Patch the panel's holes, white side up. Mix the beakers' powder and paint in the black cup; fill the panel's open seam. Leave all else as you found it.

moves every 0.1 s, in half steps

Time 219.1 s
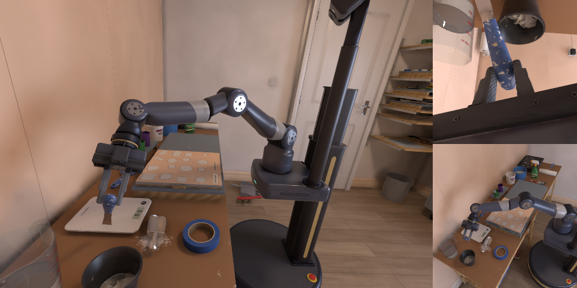C520 R442579346500571430593526526027e512528435

hold
hold
hold
hold
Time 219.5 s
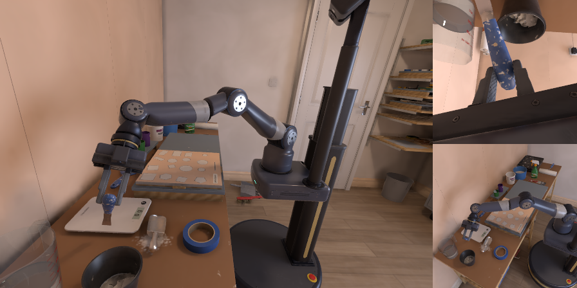C520 R442579345499571429593526525027e513528435

hold
hold
hold
R507486492496502498500
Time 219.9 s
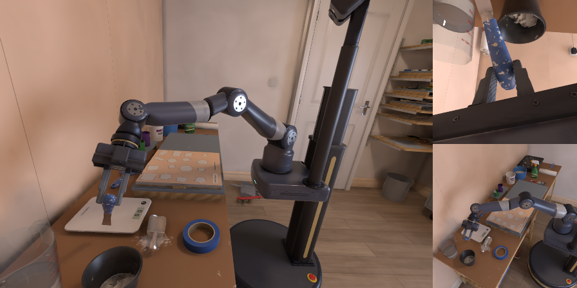C520 R442579345499571429593526525027e513528435

R511474482491506494500
R519456466484510492500
R524446455478514487500
R522448456475516486500
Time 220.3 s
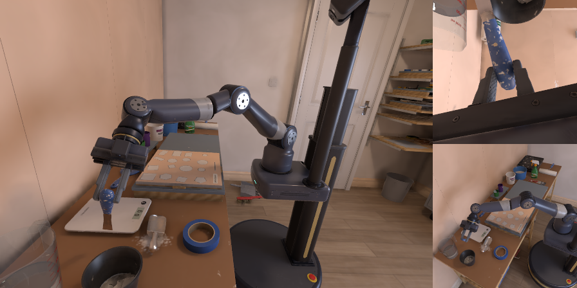C520 R446571338498562422596522515027e515525434

R516456465474516485500
R512462473474516485500
R512464476474518485500
R510468477474518485500
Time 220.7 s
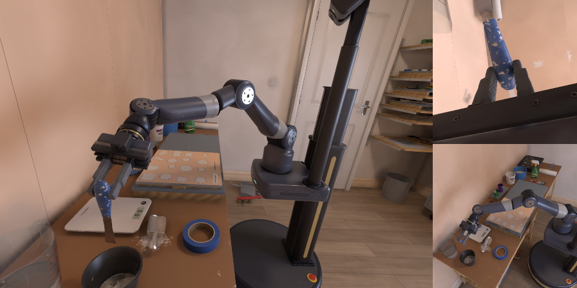C520 R448562331494546412599512499027e519520434

R510470477475516486500
R508486481476514488500
R508504487480512490500
R505536494
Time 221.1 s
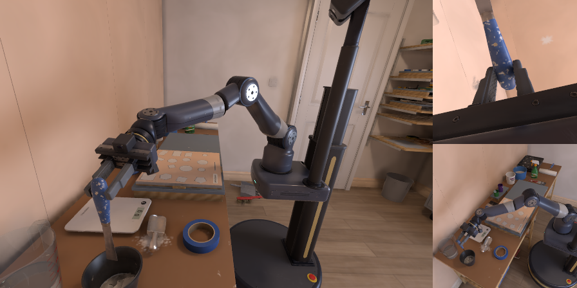C520 R450560326487531406599501487027e521518433

R503562498
R500572500
R501566502
R502548503
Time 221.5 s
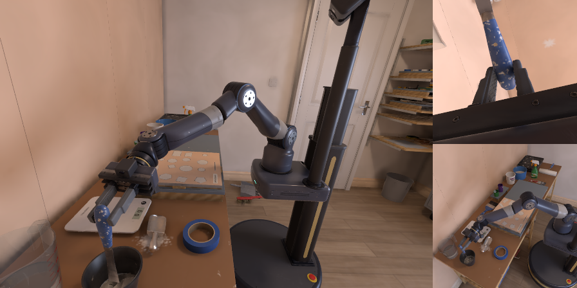C520 R450575326487530406599500486027e519523431

R502530503
R502512503
R501502502
hold
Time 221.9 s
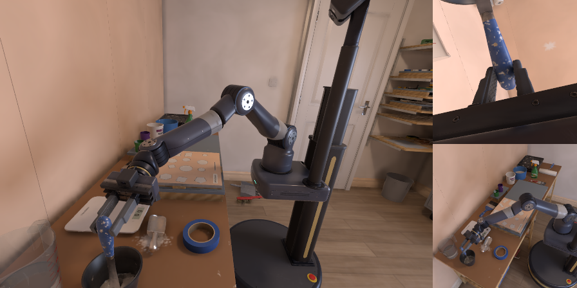C520 R450579326487530406599500486027e518525430

hold
R502498503
R502502503
R501504502
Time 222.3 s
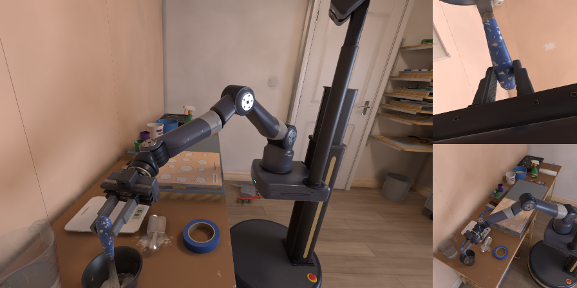C520 R450580326487531406599501486027e518525430

R503506500
R503506500
R502508503
R501508502
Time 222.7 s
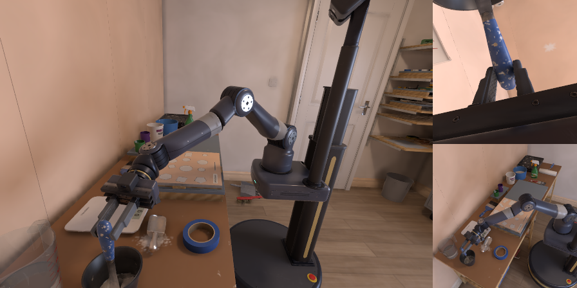C520 R450582326487531406599501486027e517526430

R501508502499500498500
R501498502500500500500
R504496502500500500500
hold
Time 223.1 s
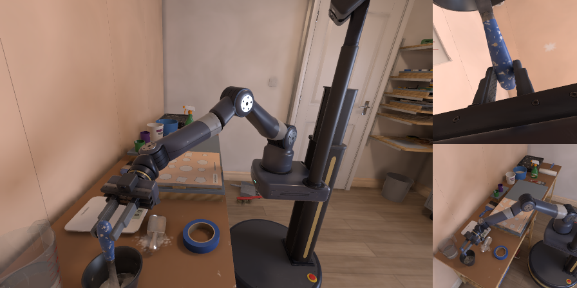C520 R450582326487530406599500486027e517527430

hold
R501498502
hold
R504496499
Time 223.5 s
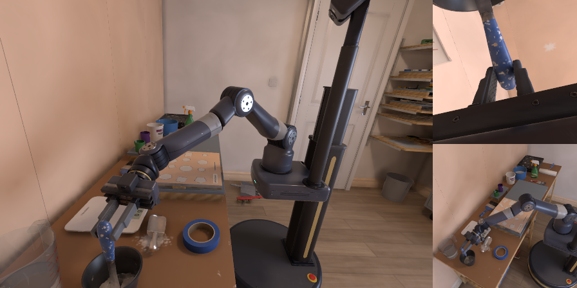C520 R450582326487530406599500486027e517527430

R511494494
R515492496
R512494509
R504496522
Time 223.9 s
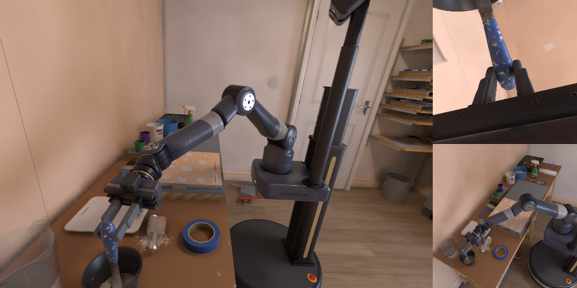C520 R452581325487530406599500486027e518525430

R493496530
R486498525
R481498502
R480498483
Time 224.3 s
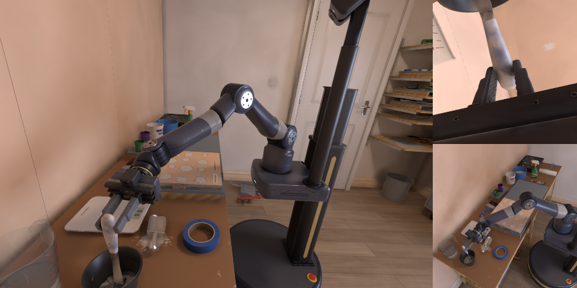C520 R449581329487530406599500486027e517525431

R488498477
R499496476
R510496470
R520496473
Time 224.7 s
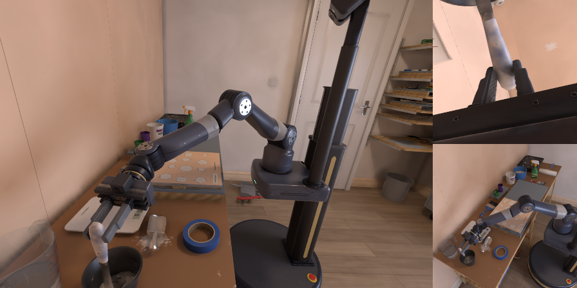C520 R448581323487530406599500486027e516530428

R531498492
R534496515
R527496530
R513496538499500498500
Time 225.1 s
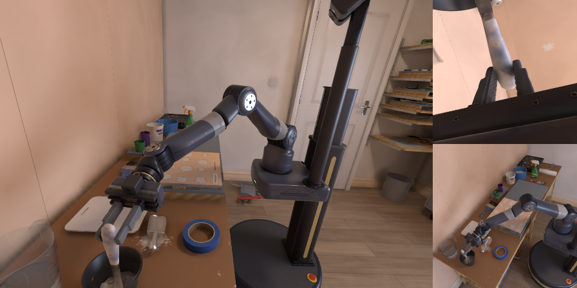C520 R454581324486530406599500486027e519524429

R498498541
R485498536
R471498524
R462498506
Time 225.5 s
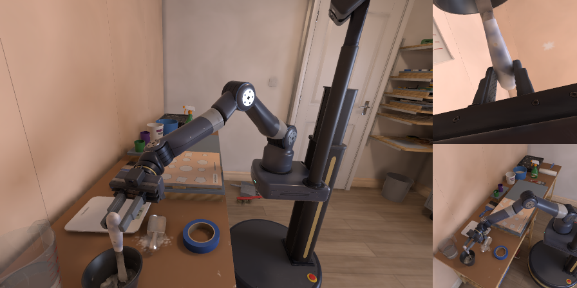C520 R451581331487530405599500486027e518523433

R466498485
R480496470
R492496463
R504496462
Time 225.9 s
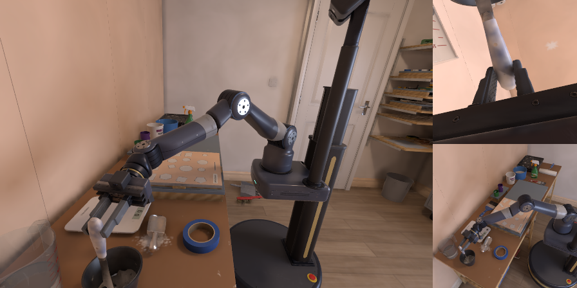C520 R445581325487530405599499486027e515530430

R519496458
R530496467
R539498488
R540494510
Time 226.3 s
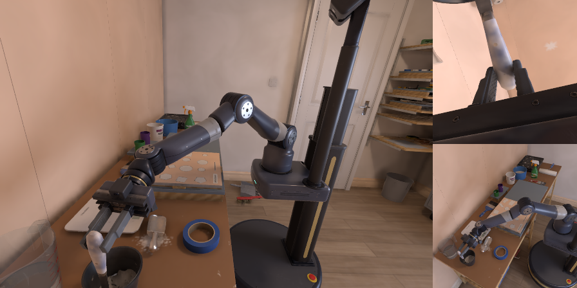C520 R451581319487530405599500486027e518530426

R534494525
R524498535
R513498538
R506496538
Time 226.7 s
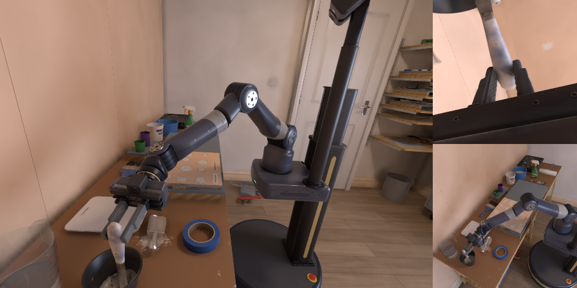C520 R456581325486530405599500486027e521522429

R497498540
R487498540
R475498536
R469498526
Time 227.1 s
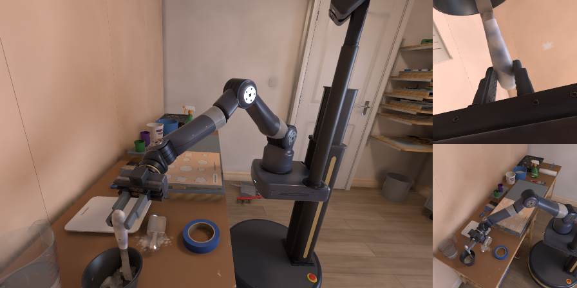C520 R453581333487530405599500486027e519520434

R464498505
R464496485501500502500
R470498473
R479496468
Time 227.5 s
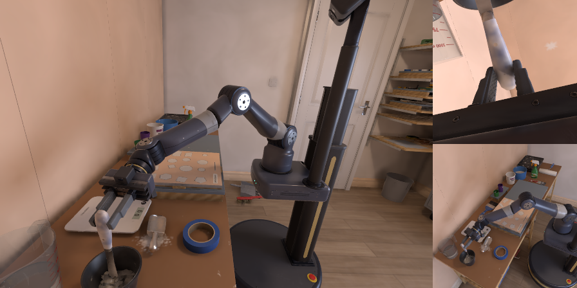C520 R445581331487530406599500486027e515527432

R489496466
R499496466
R506498465
R516498465
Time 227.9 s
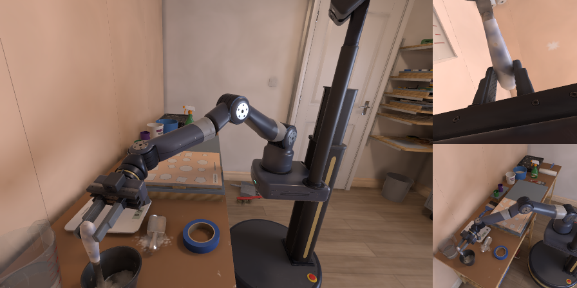C520 R444581323487530406599500486027e514534428

R528496467
R536496478
R540496500
R540496520
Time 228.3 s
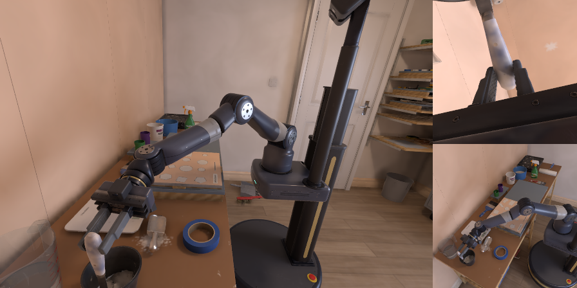C520 R451581318486530406599500486027e518531426

R534498532
R524498535
R515498536
R506498538
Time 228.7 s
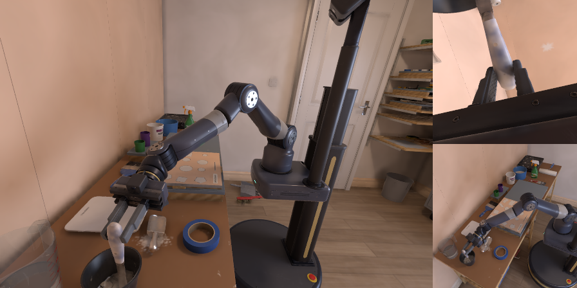C520 R456581325486530406599500486027e521522429

R497496540
R489498538
R476498538
R469498526
